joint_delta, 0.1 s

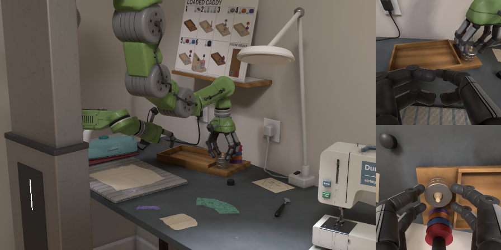R joints -13 12 35 49 141 115 57, 568 -89 72, 4 0 -100, -14 99 -1, 42, tips 18 -29 146, 18 29 147, -18 30 146, -18 -30 146. L joints -49 -41 26 104 109 57 -38, 428 39 129, 90 -8 -44, -9 -100 0, 0, tips 0 0 146, 18 -11 108, -18 -11 108, -18 11 108. Torso joints 745. Base. Camera -906 -1354 665, 69 68 -24, 70 -71 0

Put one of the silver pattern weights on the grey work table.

R501503489499509484508478t500508500i500493500m500492500r500508500 Lt500500500i500500500m500500500r500500500 B500500500
